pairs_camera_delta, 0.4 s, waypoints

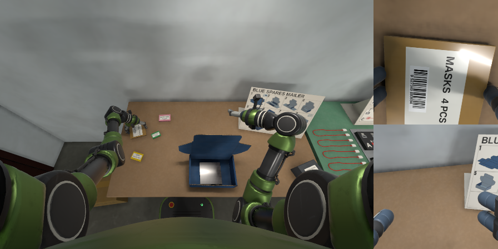R 252 -60 690, 0 -26 96, 100 0 0, 92, tips 0 -55 145, 12 54 147, -12 54 147. L -344 33 1055, -2 47 88, 96 -23 14, 104, tips 0 61 146, 12 -60 147, -12 -60 147. Base. Head 0 60. Camera 1770, 0 -50 -87

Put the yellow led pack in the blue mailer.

R: position x=+0 y=+0 z=+0 grip=+1 thumb thumb_x=+0 thumb_y=+0 thumb_z=+0 index index_x=+0 index_y=+0 index_z=+0 middle middle_x=+0 middle_y=+0 middle_z=+0 | L: position x=+19 y=-6 z=-70 rotation rx=+2.7 ry=+1.3 rz=+2.3 grip=-15 thumb thumb_x=+0 thumb_y=-12 thumb_z=+2 index index_x=+0 index_y=+9 index_z=+2 middle middle_x=+0 middle_y=+9 middle_z=+2 | base forward=+0 left=+0 turn_left=+0.0
